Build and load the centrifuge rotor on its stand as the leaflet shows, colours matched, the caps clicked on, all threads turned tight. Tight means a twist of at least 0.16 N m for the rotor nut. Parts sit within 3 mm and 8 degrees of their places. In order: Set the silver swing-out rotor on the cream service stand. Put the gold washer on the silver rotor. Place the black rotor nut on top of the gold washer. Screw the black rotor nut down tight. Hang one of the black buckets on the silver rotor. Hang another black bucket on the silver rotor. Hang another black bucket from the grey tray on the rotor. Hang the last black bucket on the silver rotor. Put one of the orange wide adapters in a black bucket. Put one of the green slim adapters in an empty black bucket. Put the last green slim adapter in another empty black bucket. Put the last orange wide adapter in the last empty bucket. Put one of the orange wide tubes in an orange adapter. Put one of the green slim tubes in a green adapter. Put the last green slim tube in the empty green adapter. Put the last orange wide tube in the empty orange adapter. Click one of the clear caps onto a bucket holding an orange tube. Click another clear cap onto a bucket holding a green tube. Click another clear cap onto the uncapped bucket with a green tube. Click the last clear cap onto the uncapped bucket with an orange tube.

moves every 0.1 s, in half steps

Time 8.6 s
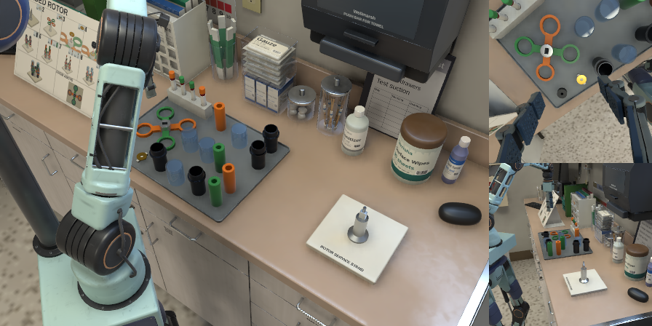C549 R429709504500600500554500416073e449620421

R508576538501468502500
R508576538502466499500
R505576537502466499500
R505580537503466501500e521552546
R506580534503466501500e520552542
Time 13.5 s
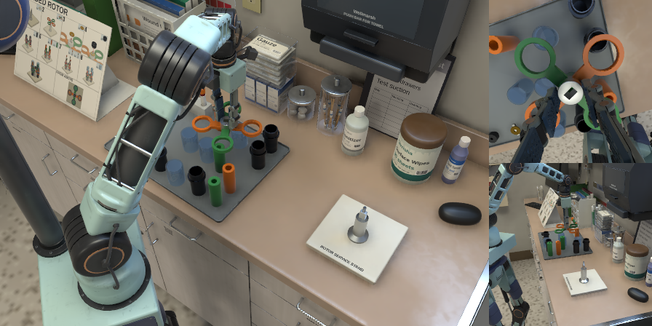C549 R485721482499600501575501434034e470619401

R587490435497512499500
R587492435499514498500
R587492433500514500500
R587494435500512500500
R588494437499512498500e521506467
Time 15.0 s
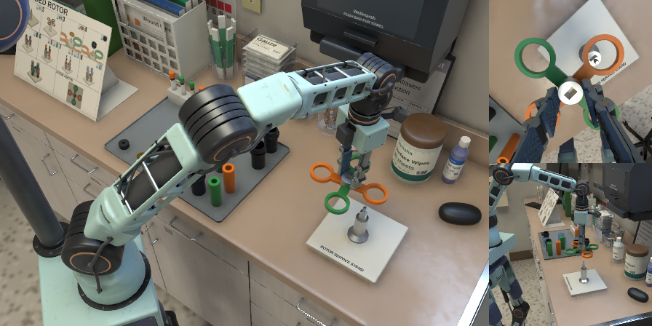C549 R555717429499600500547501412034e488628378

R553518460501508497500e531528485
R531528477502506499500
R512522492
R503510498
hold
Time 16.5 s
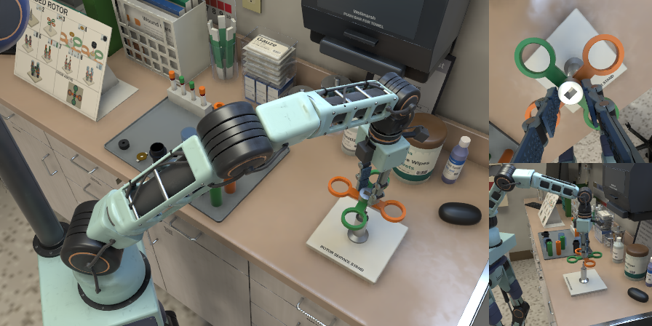C549 R565722421499600501542501409034e493633375

R498506497498500501500
R499508496
R499508498497502499500
R498510497
R498510497
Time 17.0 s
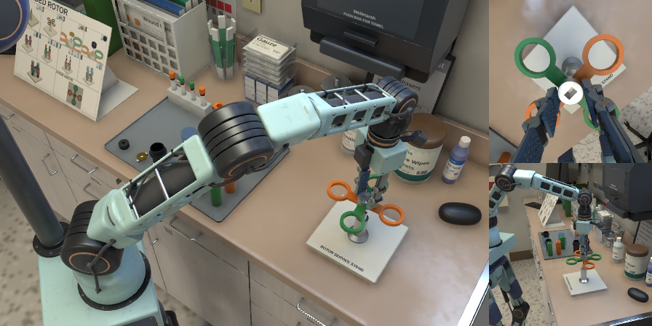C549 R564725421499600499541499409034e493633376

R499508496498500501500
R499508496
R499510498
R499510498
R500510500
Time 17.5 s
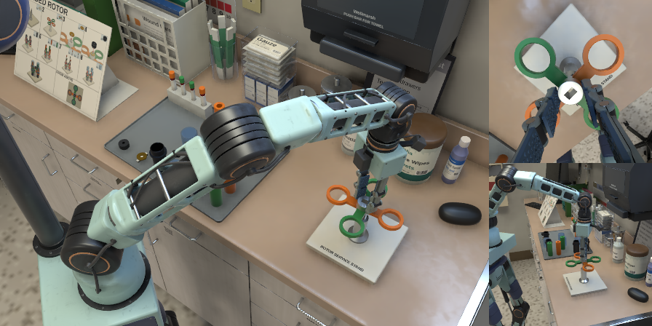C549 R564728420499600498541499409034e494634376

R500510500
R498510501
R497510499
R500510500
R500508500
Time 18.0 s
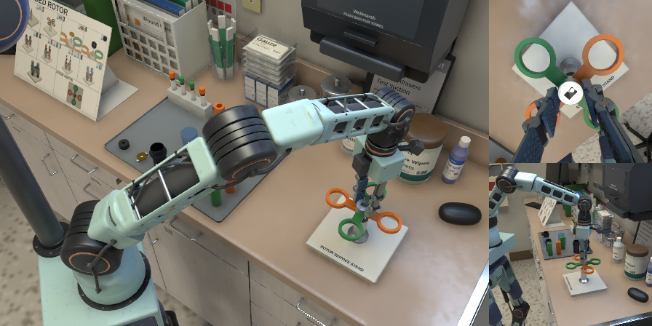C549 R564731420498600498541499409034e495635376

R500508500
R498510501
R497514502
R497514502
R497510502
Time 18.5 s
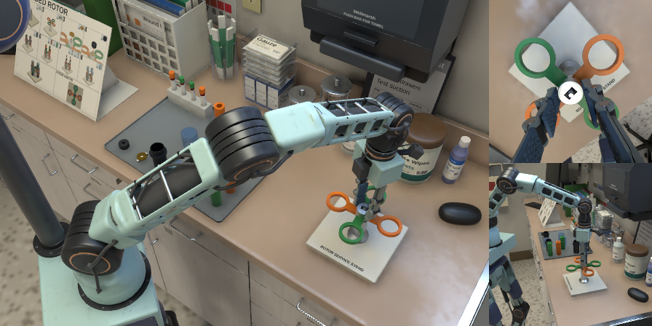C549 R565734419499600498541498409034e495635376

R495510503
R495514503
R495512503
R495510503
R500498500500500500500
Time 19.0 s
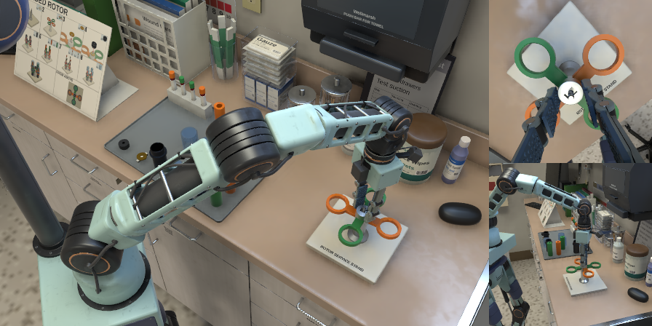C549 R565736419499600498541498409034e496636376

R497496502
hold
hold
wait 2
R497496502499500503500
R497498502501502502500
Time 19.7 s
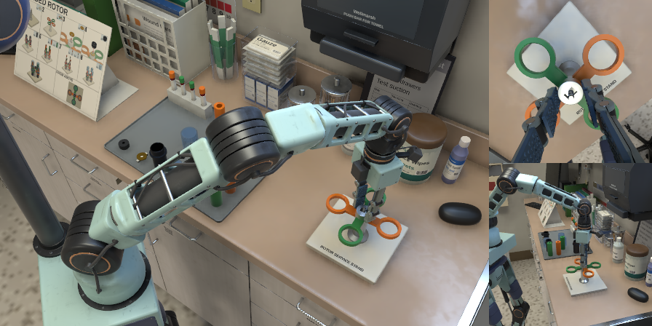C549 R565736419499600498540498409034e496636376

R497500502503508501500
R497500502503508501500
hold
hold
R497500502501500502512
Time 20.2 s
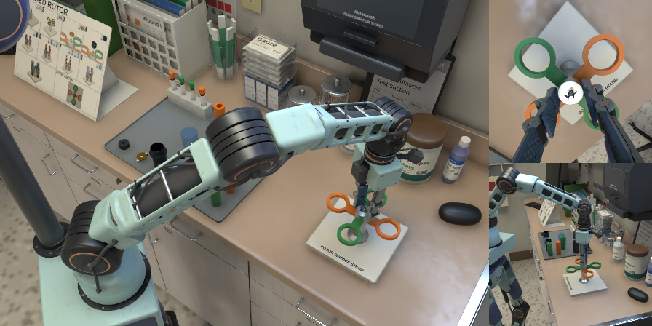C549 R565736419499600499537499407034e496636376

hold
hold
hold
R500494500
R497474502
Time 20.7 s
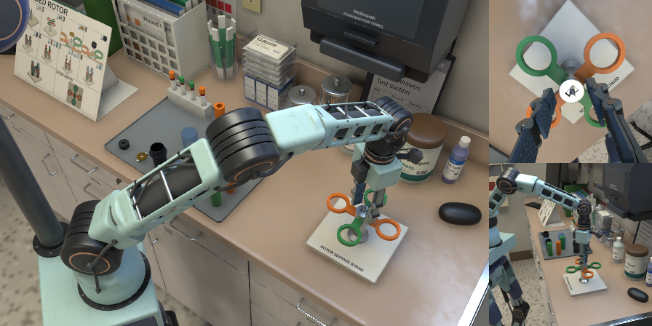C549 R564736420498600499537500407047e496636376

R486456507
R462450518501498497500
R436454530
R417464538
R409478544500498500500
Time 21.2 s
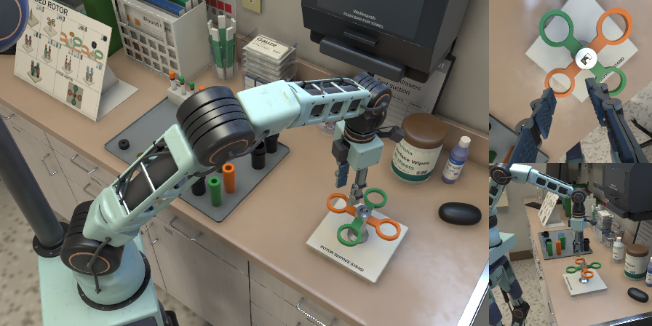C549 R551724426500600500537500407047e485625377

R406486546
R406488543500498500500
R404490544500496500500
R404490547e452472508
R406492546500498500500
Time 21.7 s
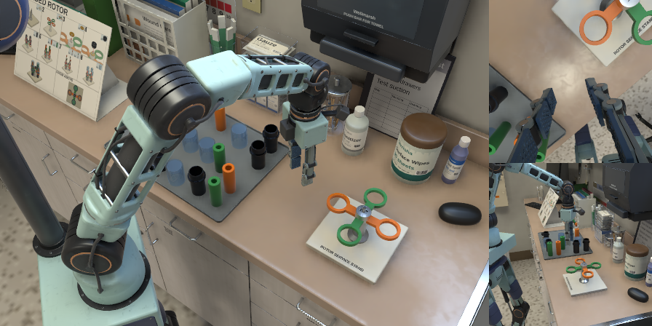C549 R528721437502600500540499408047e470615380

R404492544
R404490544502498499500
R406490546
R407492545500498500500
R406492546501496502500
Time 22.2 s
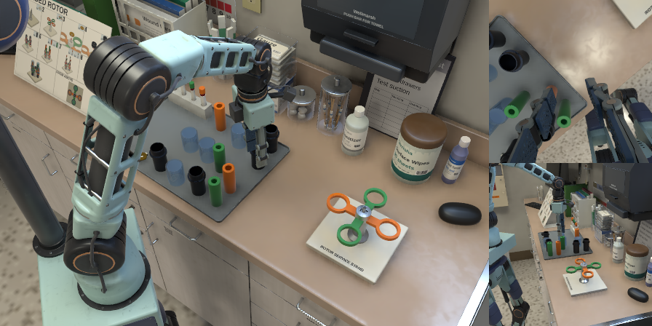C549 R499719451504600501541499409047e456609384

R407492545
R406494543502498499500
R404496544
R406498546500498500500
R406500546500496500500
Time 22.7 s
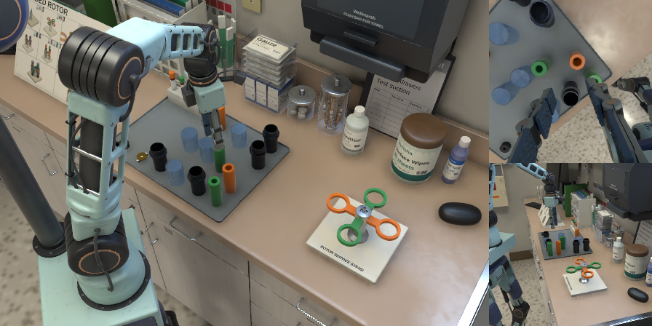C549 R473717464505600502543499410047e448607388

R407504545
R404508547502498499500e506508527
R407514545
R407518545503498501500
R408524546503496501500
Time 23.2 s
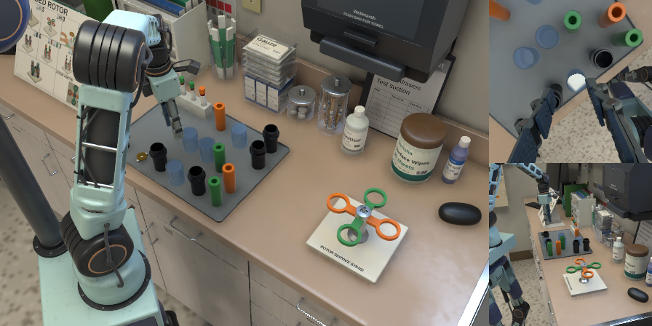C549 R447720476506600502545499411047e449610397

R412532544
R412544541502498499500
R420556539502498499500
R427568534503496501500
R444578528
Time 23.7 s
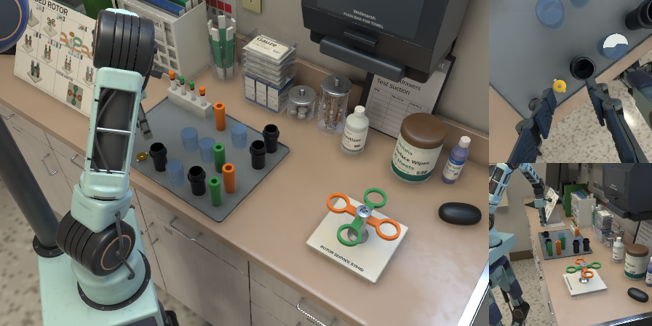C549 R424734488507600503547499412047e448618417

R457584519503498501500e495540565
R474580512e498536554
R486572507503498501500e495532544
R494556502e497524531
R497538499502498499500e498516518
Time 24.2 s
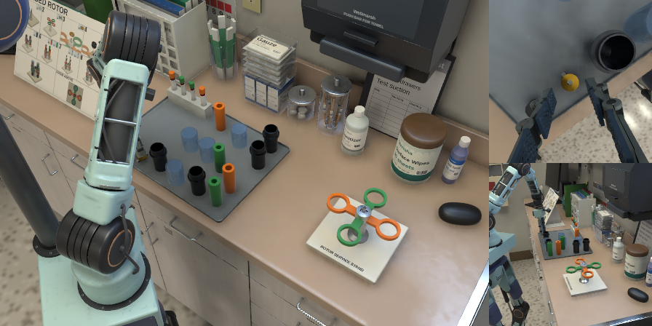C549 R417754491507600503549499413047e447627431

R500518500
hold
hold
hold
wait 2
R503500501
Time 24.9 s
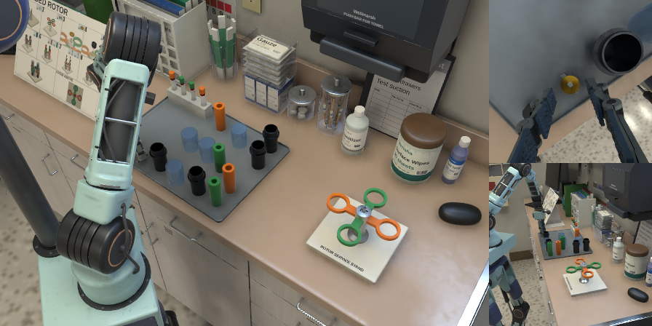C549 R417756491508600504549500413047e447629433

hold
hold
hold
R498512501500500500495
R499524503
R499526503
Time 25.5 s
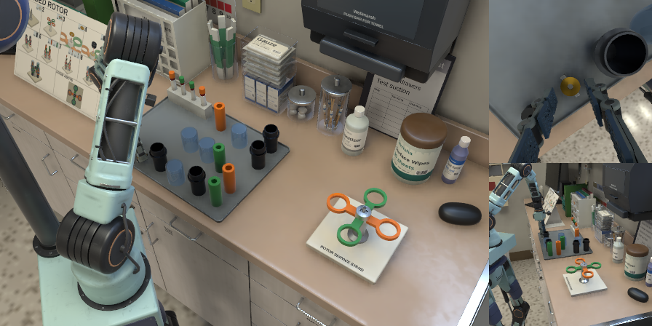C549 R417759491508600504549500413041e447630434

R501520502
R502512499
hold
R500500500
hold
R500500500500500500483
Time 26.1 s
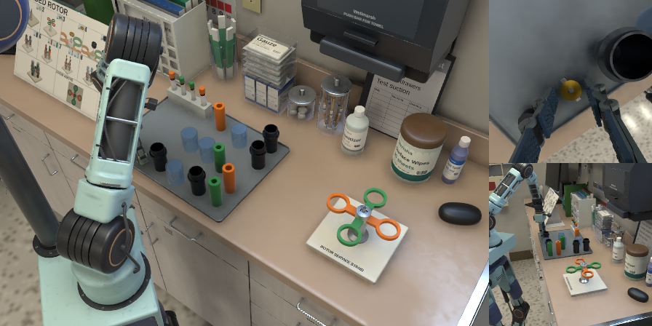C549 R418762491508600504549500413042e446631436

R500500500
hold
hold
R500496500
R499476498
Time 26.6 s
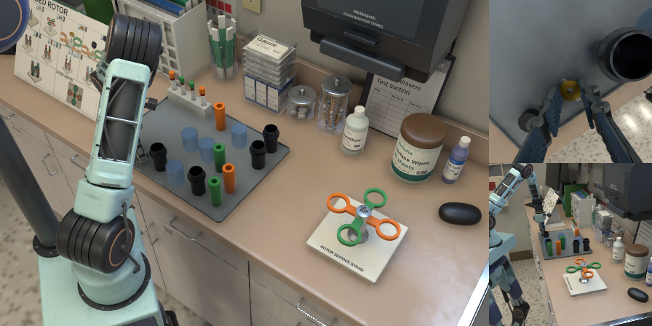C549 R418762491508600504549500413027e446631435

R501452497
R506426491
R516412487
R532408479
R548410471e515454421
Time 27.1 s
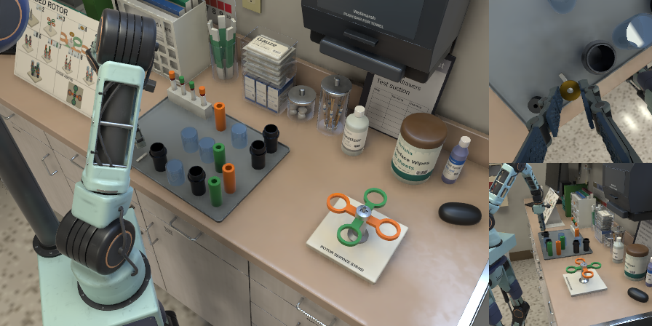C549 R421742488508600505549500413027e447620422

R565420464e514456416
R576436459e506462419
R584448456e500466421
R589458453
R595466451
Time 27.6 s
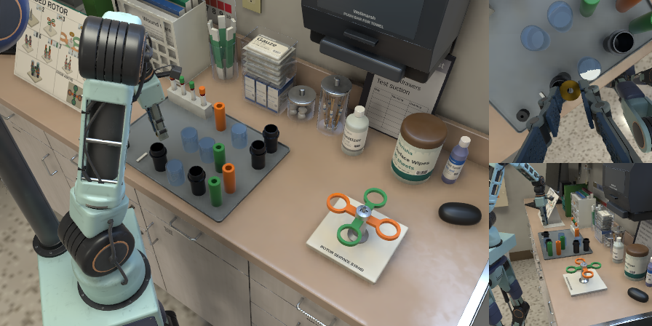C549 R442724477507600505549501413027e448610399

R598474452
R598480452
R599486454
R599492451
R601494453
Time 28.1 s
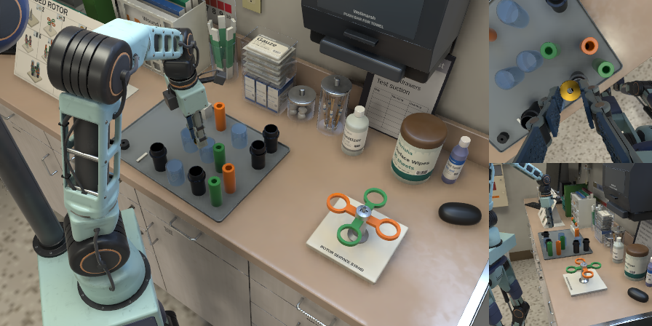C549 R469719463507600505549500413027e444606387

R599496454
R599500454
R599502454
R599504454
R601504453
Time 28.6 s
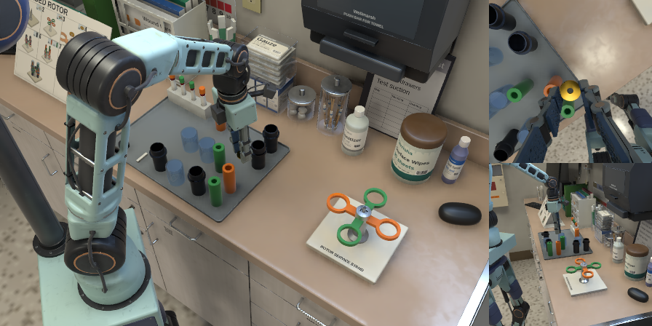C549 R496719451507600504549500413027e450607383

R601504453
R601502453e547514481
R599504454
R601504453
R599504454
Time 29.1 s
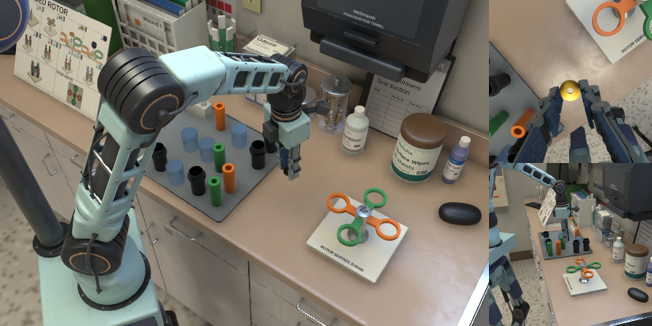C549 R524720437507600504549500413027e464611378

R599504454
R599504454
R601504453501502497500
R597506455
R586514460
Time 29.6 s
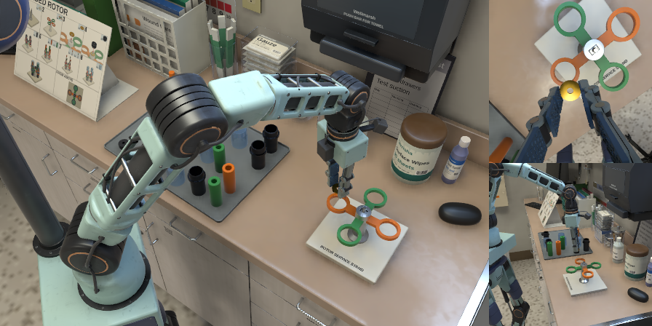C549 R551721424508600504549500413027e479620374

R572522467
R548528478
R524528489e523520492
R508518497
hold
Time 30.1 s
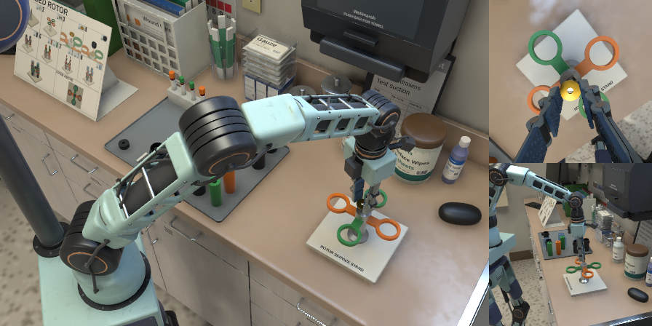C549 R562728418508600504549500413027e487627372

hold
hold
R507506503
R512512504
R509514503
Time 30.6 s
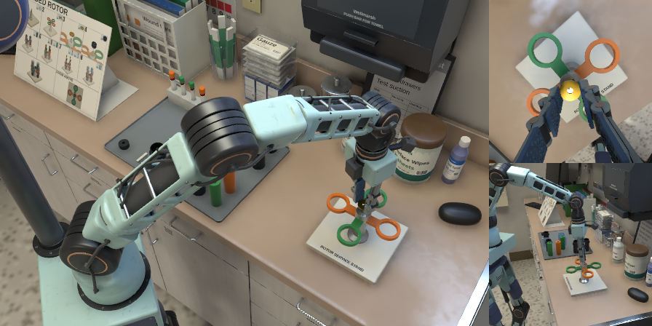C549 R563729419509600504549499413027e488628372

R506512501
R502510499
R500510500
R499516498
R499522498
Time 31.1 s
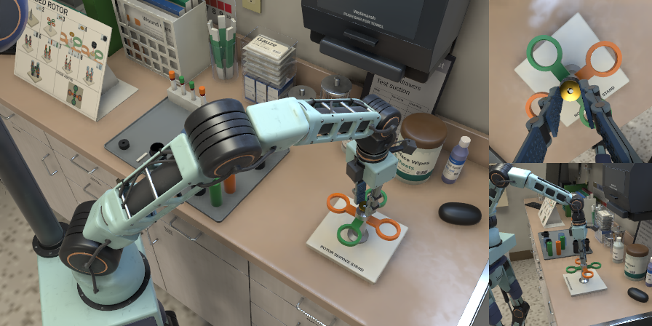C549 R564731419509599504549499413027e489629373

R499520498
hold
hold
R501500502
R498496501
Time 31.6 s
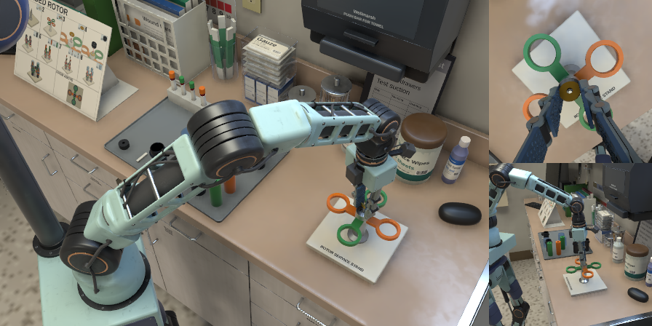C549 R564733419509600504549499413027e490629373

hold
R496498498
R495498496
R493498497
hold
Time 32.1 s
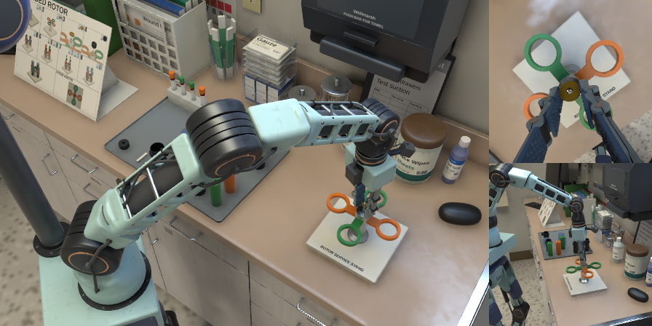C549 R564733419509599504549499413027e489629372

hold
R497498499
R499496503
R499488503
R497484499
R495482496
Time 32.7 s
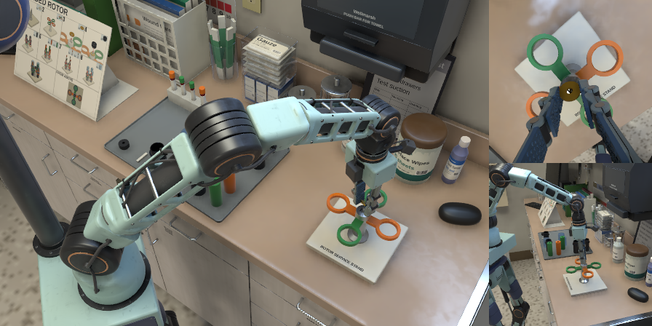C549 R563731419509600504549499413027e489628373

R491486494
R488492493
R488498493
R492506496
R496512498
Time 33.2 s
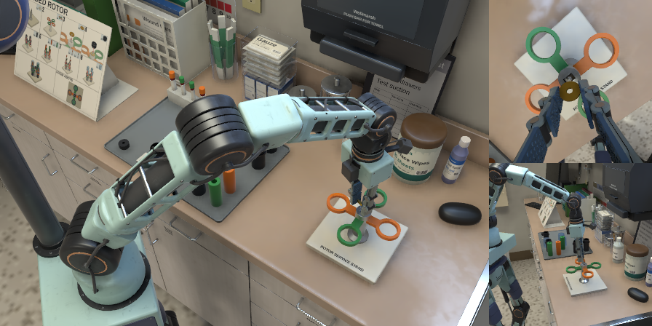C549 R561729418509600504549499413027e486626372

R500514500
R500512500
R500516500
R503518501
hold
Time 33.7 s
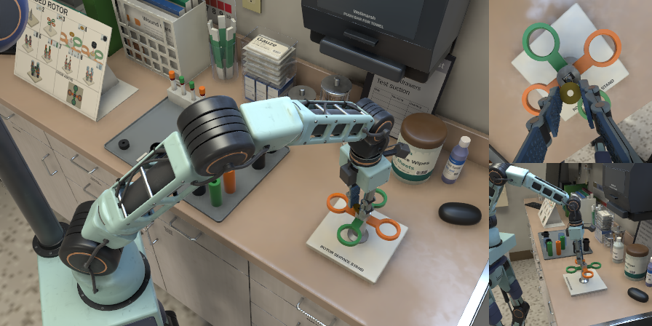C549 R560732417508600504549499413027e487627372

hold
R504494502
R505486504
R509484506
R512490507
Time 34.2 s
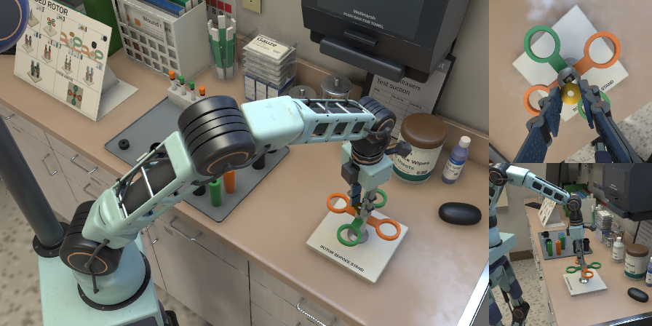C549 R561730418508600504549499413027e487627372

R508496504
hold
hold
hold
R503502501506500491500
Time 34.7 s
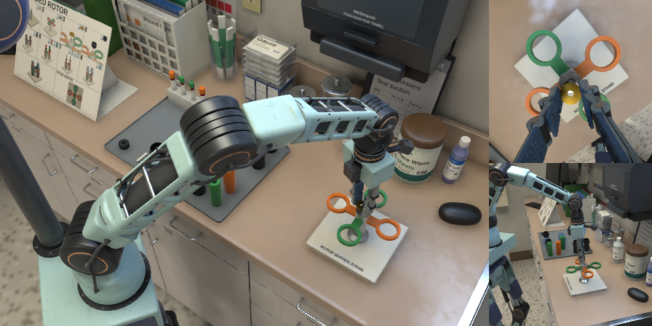C549 R562730419509599505549499413027e488627372

R506504501511500483500
R506506501511500483500
R508508502508500487500
R507506503504500492500
R503500501502500496500
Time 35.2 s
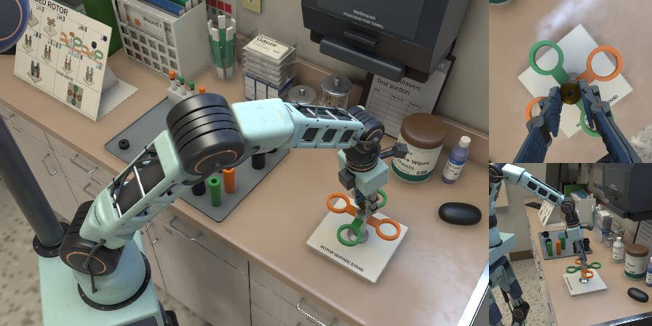C549 R564732419521597511549500413027e483624370

hold
hold
R500502500
R500504500
R500506500
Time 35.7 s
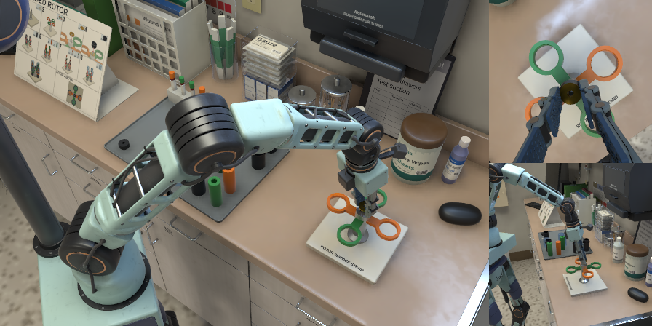C549 R564732419521597512549500413027e483623369

R500508500
R500508500
R499508498
hold
hold
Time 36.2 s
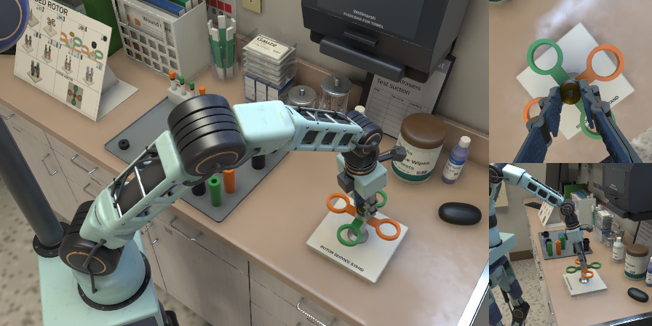C549 R564734419521597512549500413027e484624369

hold
R501500502500500500516
hold
R500500500
hold
hold
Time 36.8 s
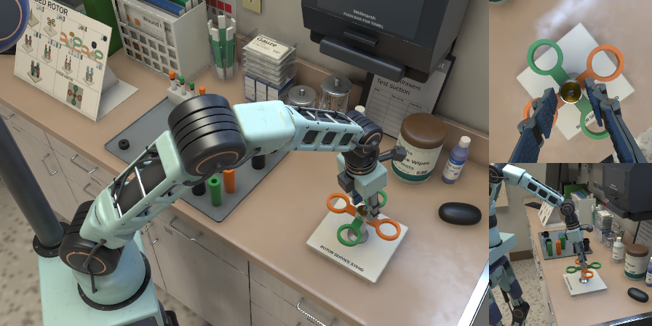C549 R564734419521597512549500413043e484624370

hold
R497488502
R492468503
R473458513499498503500
R447462528
